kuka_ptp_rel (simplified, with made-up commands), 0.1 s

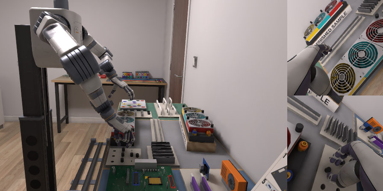R joints 58 52 -121 118 -2 -69 118, 379 -230 850, 1 0 -100, 98 -18 1, 24, tips 15 27 125, 23 66 126, 6 67 126, -10 40 66, -21 39 60. L joints 43 60 -90 140 8 -68 73, 339 150 973, 0 0 -100, -94 34 0, 96, tips 15 28 114, 21 -121 115, 4 -122 116, -13 -122 112, -28 -117 92. Torso joints 861. Base. Camera 419 -1158 1299, 5 97 -22, 100 -4 3

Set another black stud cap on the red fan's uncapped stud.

R: PTP_REL {A1 -0.83, A2 -0.56, A3 0.14, A4 -1.16, A5 -0.55, A6 0.38, A7 0.45}
R: GRIP(13.7)
R: SET_thumb({thumb_x 0.1, thumb_y 2.2, thumb_z 0.1})
R: SET_index({index_x 0.1, index_y -3.4, index_z 0.1})
R: SET_middle({middle_x 0.0, middle_y -3.0, middle_z 0.1})
L: PTP_REL {A1 -0.03, A2 0.01, A3 -0.01, A4 0.06, A5 -0.07, A6 -0.04, A7 0.03}
